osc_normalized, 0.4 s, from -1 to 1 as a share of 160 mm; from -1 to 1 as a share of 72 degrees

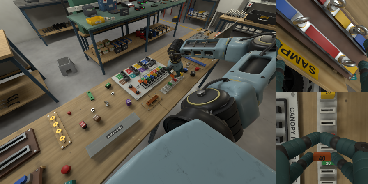R 321 -618 977, 0 -38 -93, -100 1 0, 0, tips 19 -7 126, 19 4 125, -19 19 131, -19 -19 131. L 335 397 1083, 0 0 -100, 68 -73 0, 112, tips 19 66 131, 19 -66 131, -19 -66 131, -19 66 131. Base. Head -45 51. Camera 105 -54 1446, 45 -44 -78, -70 -71 0

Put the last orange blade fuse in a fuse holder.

[0.531, 0.045, -0.027, 0.000, 0.000, 0.000, 0.64, 0.000, -0.075, 0.038, 0.000, 0.110, 0.061, 0.000, 0.095, 0.066, 0.000, -0.098, 0.067, 0.003, -0.001, -0.001, 0.000, 0.000, 0.000, -1.00, 0.000, 0.000, 0.000, 0.000, 0.000, 0.000, 0.000, 0.000, 0.000, 0.000, 0.000, 0.000, 0.000, 0.000, 0.000, 0.000, 0.000]
